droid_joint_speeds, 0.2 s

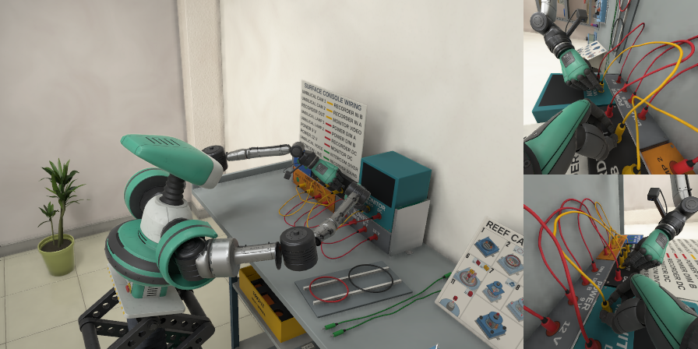R joints 119 37 -97 67 122 -41 -90, 765 -136 132, 74 2 -67, -3 100 -1, 3, tips 20 35 125, 16 61 126, 7 45 63, -10 43 56, -22 42 51. L joints 114 23 -86 61 102 -45 -69, 765 26 137, 69 1 -72, -2 100 0, 0, tips 15 -40 122, 17 -56 124, 6 -43 67, -10 -41 60, -21 -41 54. Torso joints 130. Base. Camera -227 -1228 948, 42 80 -43, 89 -46 0

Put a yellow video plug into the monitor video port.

[0.06, 0.08, -0.03, 0.17, -0.06, 0.04, 0.11, 0.95, 0.000, -0.012, 0.002, -0.002, 0.010, 0.002, 0.000, 0.000, 0.000, 0.000, 0.000, 0.000, 0.000, 0.000, 0.000, 0.05, 0.06, -0.01, 0.14, -0.05, -0.01, 0.12, 0.84, -0.001, 0.033, 0.005, -0.006, -0.032, 0.006, 0.000, -0.004, 0.014, 0.000, 0.001, 0.007, 0.002, 0.009, 0.021, 0.001, 0.002, 0.000, 0.00]
